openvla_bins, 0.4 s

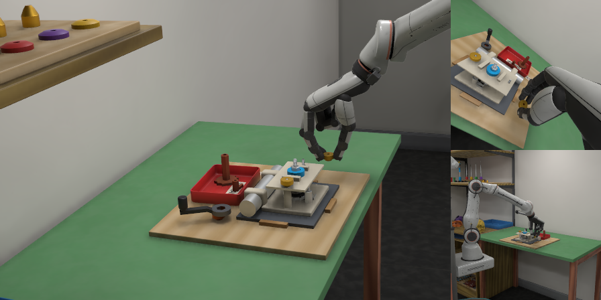R 238 3 1614, 6 94 34, -93 -8 37, 18, tips 21 45 177, 34 84 178, 8 85 178, -14 58 83, -30 58 75. Base. Camera 659, -6 -94 -34

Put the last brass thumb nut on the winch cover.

85 119 85 127 129 127 5 128 128 128 128 128 128 128 128 128 128 130 126 127 129 126 128 128 128
